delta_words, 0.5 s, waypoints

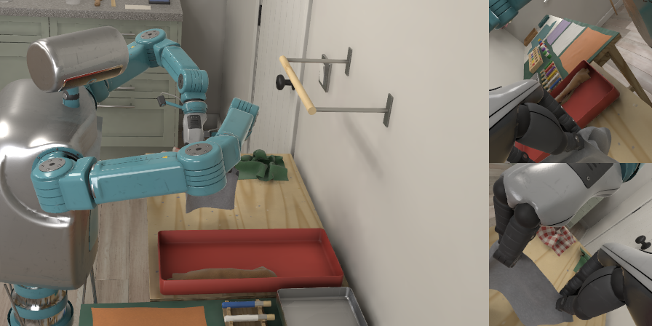R 20 847 1606, 4 100 1, -17 0 99, 0, tips 14 37 125, 17 51 126, 4 49 124. L -75 846 1591, 5 100 1, -17 0 99, 0, tips 12 -36 126, 17 -50 125, 3 -52 126. Base. Camera 1019, 3 46 89, 100 -8 0

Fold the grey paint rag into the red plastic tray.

R right 63 down 4 away 6 tipaway 1 cw 1 tipright 6t503522491i502485494m501496497 L right 63 down 3 away 6 tipaway 1 cw 1 tipright 5t505473490i503515494m501508496 B500500500
